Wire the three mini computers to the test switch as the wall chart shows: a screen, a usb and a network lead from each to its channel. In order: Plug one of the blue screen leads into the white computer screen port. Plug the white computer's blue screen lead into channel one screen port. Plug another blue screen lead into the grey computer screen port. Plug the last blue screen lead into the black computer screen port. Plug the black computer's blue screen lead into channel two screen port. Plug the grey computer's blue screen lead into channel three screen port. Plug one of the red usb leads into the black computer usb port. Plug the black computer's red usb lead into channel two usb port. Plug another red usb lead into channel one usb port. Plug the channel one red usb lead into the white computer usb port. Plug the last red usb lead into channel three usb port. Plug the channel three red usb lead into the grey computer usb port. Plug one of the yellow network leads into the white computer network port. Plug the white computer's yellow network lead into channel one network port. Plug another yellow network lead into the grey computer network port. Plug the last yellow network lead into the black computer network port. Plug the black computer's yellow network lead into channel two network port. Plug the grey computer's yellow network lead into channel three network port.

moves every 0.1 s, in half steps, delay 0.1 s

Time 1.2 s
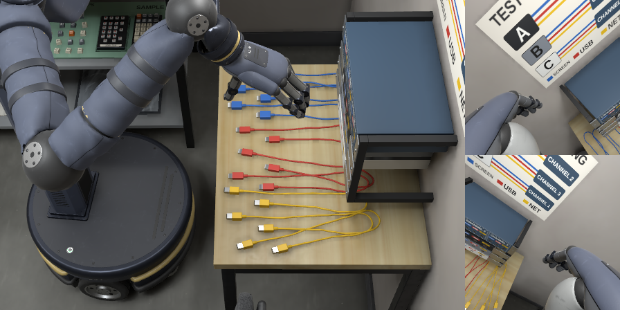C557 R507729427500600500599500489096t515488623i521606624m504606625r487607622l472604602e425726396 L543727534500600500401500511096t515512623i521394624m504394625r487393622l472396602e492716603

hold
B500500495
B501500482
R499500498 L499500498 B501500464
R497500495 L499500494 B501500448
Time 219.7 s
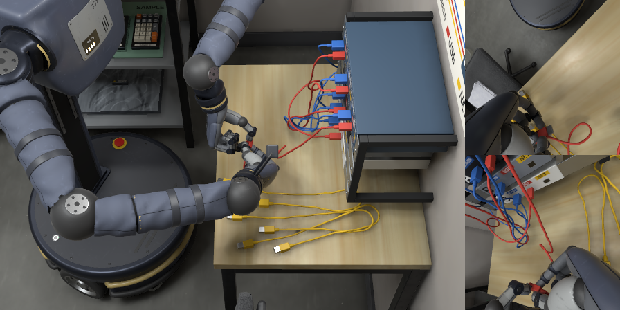C557 R500824466465529589575566508000t515538624i516556625m507544572r491541563l479539557e421781403 L501825469580554475558420513004t515467606i519441610m507455562r490457556l478458551e508762551

Rm500500497l500500498 Lt500498499i500502499
Ri507467481m500500497r500500497l500500498 Lt500501500i500499500
Rt504533483m500500497l500500498 L501502501499502499500t500503500i500498500
R499498501m500500497r500501497l500501498 Lt500504501i500496500
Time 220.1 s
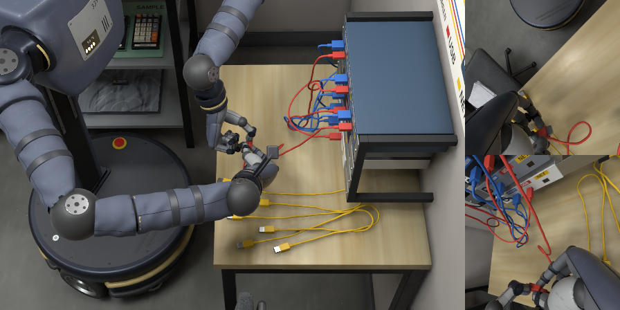C557 R500824466465528589575566509000t515538624i516556625m507544568r490541560l479540555e421781403 L501825469580554475558420513005t515467606i518440610m507455562r490457556l478458551e508762551

L500500500t500505501i499495500
Rm500500497r500501497l500501498 L497498500t501509501i499491499m500501505r500502504l500501504
L487490504t502505500i499494498m500502507r500501504l500501503
L476482507t502502499m500502508r500502507l501502506
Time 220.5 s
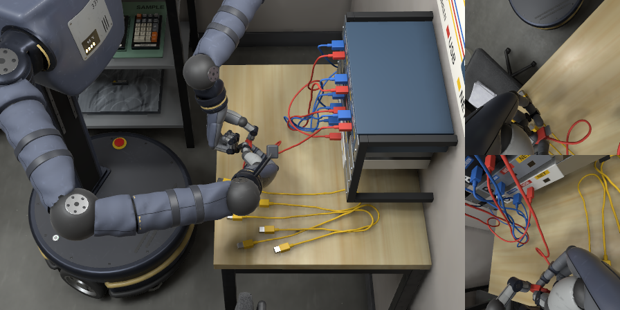C557 R500824466464528589575566509000t514539624i516556625m507544565r490542557l478541552e421781402 L500825469580553474558419513016t515475607i518433609m507456565r490458558l478459553e508762551

Rm500501498r499501499l500501499 L463476512m500500506l500501503
L459472513501498501500m500500505r500500504l500500503
L465476510r500500502l500500502
L477484506r500500502
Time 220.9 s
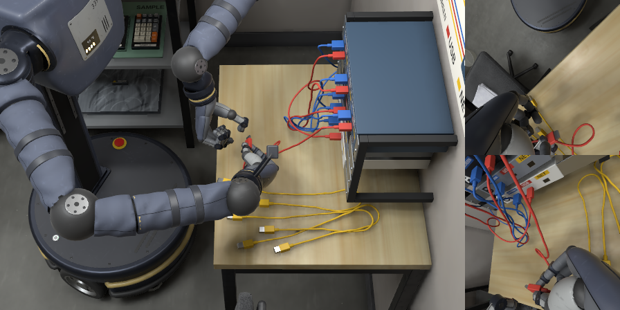C557 R500824466464528589575566509000t514539623i516556625m507545563r490542556l478542551e421781402 L493820472580554475558420513016t517475606i517431608m507457573r490459564l478460557e507759550

L489492503
Lr500500502l501500501
hold
hold
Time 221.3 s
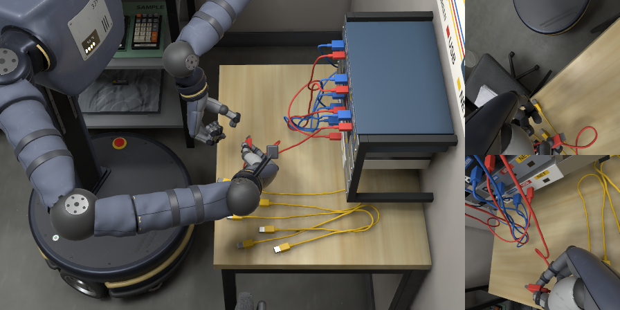C557 R500824466464528589575566509000t514539623i516556625m507545563r490542556l478542551e421781402 L491819472580554475558420513016t517475606i517431608m507457574r490459566l479460559e507758549

R500500500
hold
hold
hold
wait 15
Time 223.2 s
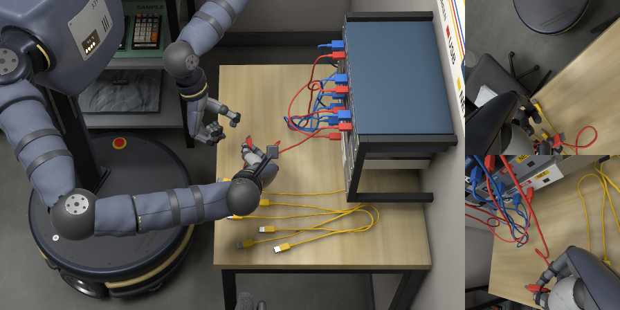C557 R500824466464528589575566509000t514539623i516556625m507545563r490542556l478542551e421781403 L491819472580554475558420513016t517475606i517431608m507457574r490459566l479460559e507758549

hold
hold
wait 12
R503498500504506501500 L500502503496494501500t500499500i500501500
R507498499511514503500 L501504504492488506500t500497499i500503499m500500498r500500498l500500499
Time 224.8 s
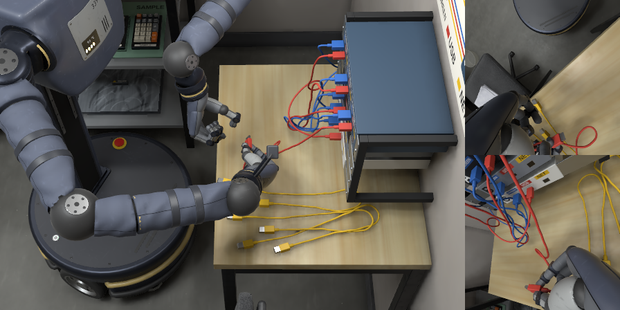C557 R501824466466527590575566508000t514539623i516556625m507545563r490542556l478542551e421781402 L491819473580554476558420515016t517475606i517431608m507457574r490459566l479460559e507759550

R511496494516520504500 L501506504487480510500t500499500i500501500m500500501r500501500l500501500
R514494494520526505500 L501506507482476513500
R515494493524530507500 L501508507480474514500l500500501
R514494494524530507500e476516490 L503508508480472514500e507516524
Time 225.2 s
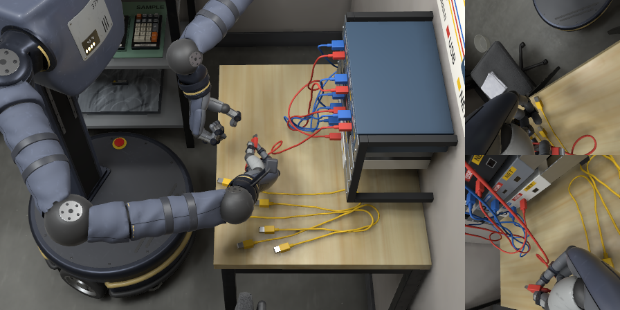C557 R504822465482513598573568505000t514539623i516556625m507545563r490542556l478542551e417785401 L491820474579559482561428534014t517474606i517432608m507457574r490460566l479461559e509763554

R516494496523528505500e477512492 L501508507480472514500
R514494494523530508500 L503508508480472514500
R516494496521530510500 L503508508480472514500
R516492496520528511500 L503508508480472514500
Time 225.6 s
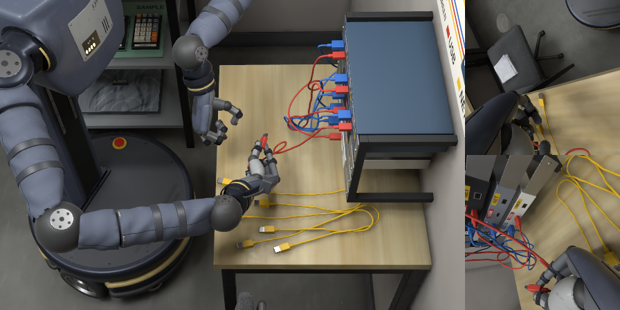C557 R509820464506494600569573500000t514539623i516556625m507545563r490542556l478542551e412788399 L491823476575566490558444559014t517474606i517432608m507457575r490460566l479461560e510767560

R516494498518528513500 L501508507480474514500
R514494497520528514500 L503508508480474514500
R514494497519526515500 L503508508480472511500
R514492497519526518500 L501508510480472511500
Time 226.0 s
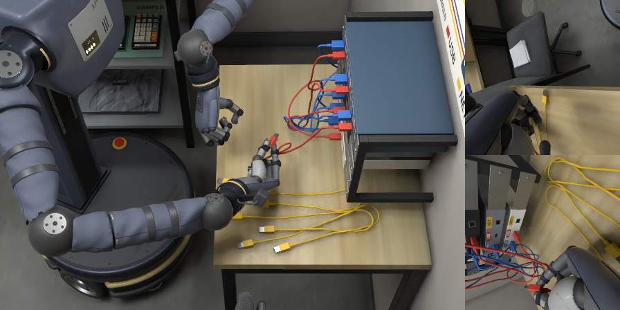C557 R512818463525483595561579498000t514539623i516556625m507545563r490542556l478542551e409789398 L492824478570571495550457575014t517474606i517432608m507457575r490460566l479461560e511773565

R517490497517526520500 L503508508480474514500
R517492497516524521500 L503508508480474514500
R516490498516524524500 L504508510480472514500
R516490498514524525500 L504508510480472514500
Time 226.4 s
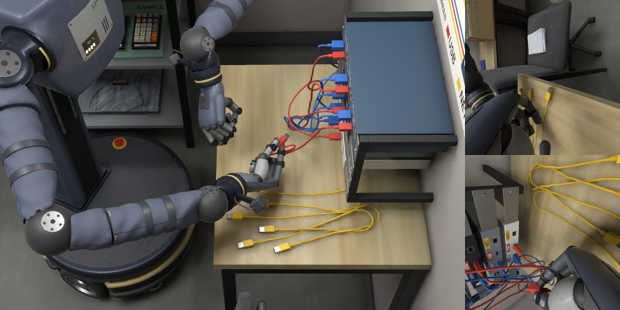C557 R517816462545478586547588498000t514539623i516556625m507545563r490542556l478542551e409784397 L492826480563578497537474589014t517474606i517432608m507457575r490460566l479461560e511779571

R516490498514524525500 L503508508480472514500
R517490500514524525500 L501508510482472513500
R524490501516524524500 L503508511482474513500
R534492503517524522500 L503508508482474513500
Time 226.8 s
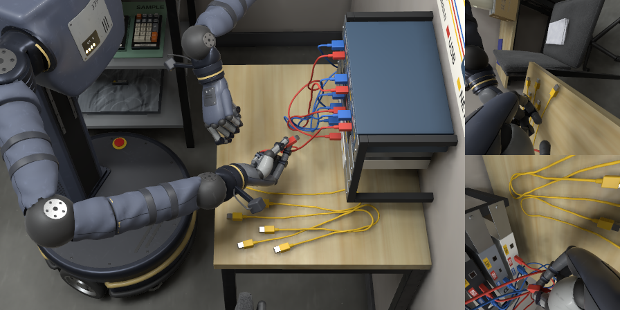C557 R522814462564478574530595502000t513539623i516556625m507545563r490542556l478542551e414774398 L492828482555584498519490598014t517474606i517432608m507457575r490460566l479461560e510786577

R545496502516526521500 L504506507485478510500
R555496507516528518500 L501504504487486507500
R558498512516530515500 L500502503494492503500e500502508
R557498519516528515500
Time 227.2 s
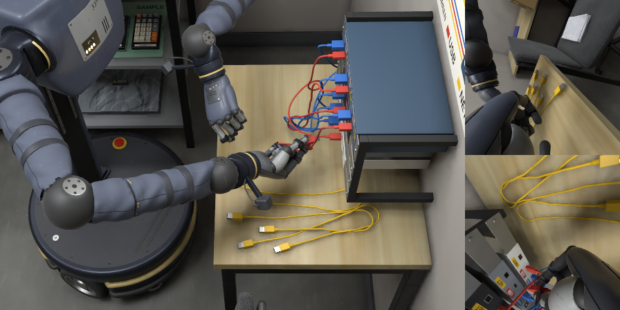C557 R533814462580480557518598509000t513539623i516556625m507545563r490542556l478542551e425766403 L493829483550587496507500600014t517474606i517432608m507457575r490460566l479461560e509790580

R543498536514526514500 L500500500500500500500
R527498552513524513500
R513500552509518511500
R506500540504512507500
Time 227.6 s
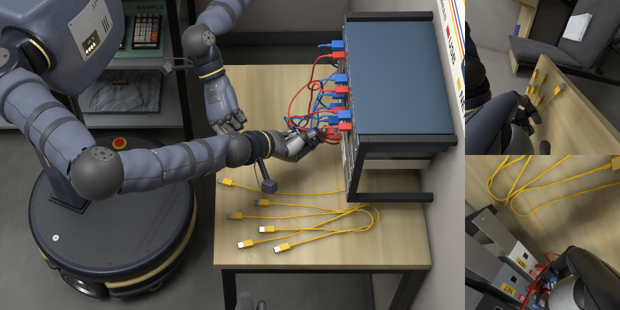C557 R541814471590484541511598516000t513539623i516556625m507545563r490542556l478542551e436757413 L493829483550587496507500600014t517474606i517432608m507457575r490460566l479461560e509789580

R500500520503506503500
hold
R500500500
hold
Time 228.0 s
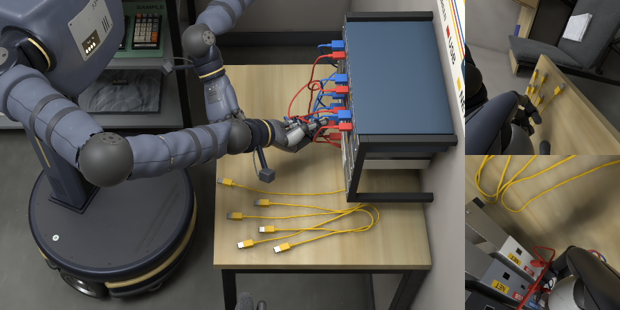C557 R541814473591484538510598517000t513539623i516556625m507545563r490542556l478542551e438755415 L493829483550587496507500600014t517474606i517432608m507457575r490460566l479461560e509789580

hold
hold
hold
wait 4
R503498500509496503500
